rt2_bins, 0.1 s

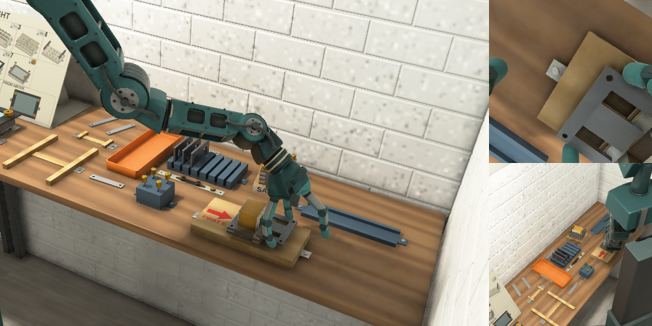R 509 -319 60, 13 -24 -96, -47 84 -27, 114, tips 0 -71 153, 53 31 153, -55 32 153. Base. Camera -199 -975 794, 55 66 -52, 80 -59 9

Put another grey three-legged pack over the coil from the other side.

0 127 129 128 128 128 128 84 128 128 128 128 128 128 128 128 128 128 128 128
